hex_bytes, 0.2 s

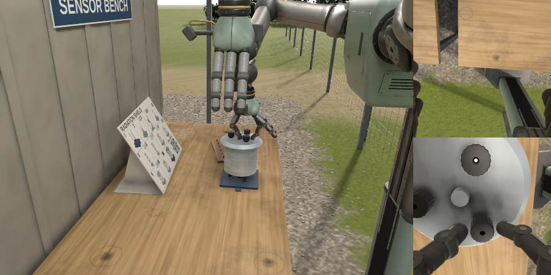R 148 453 1135, 4 100 -2, 99 -4 -15, 30, tips 0 -25 145, 23 102 129, 0 23 146, -23 102 129. L 51 165 643, 0 100 0, 16 0 99, 126, tips 0 76 145, 23 -74 147, 0 -74 147, -23 -74 147. Base. Camera 660, 0 38 93, 100 0 0

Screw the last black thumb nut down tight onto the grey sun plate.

7FC7FD7FE7F9840271C278008008008008008008008008008008008008027FC802800800800000800800800800800800800800800800800800800800800
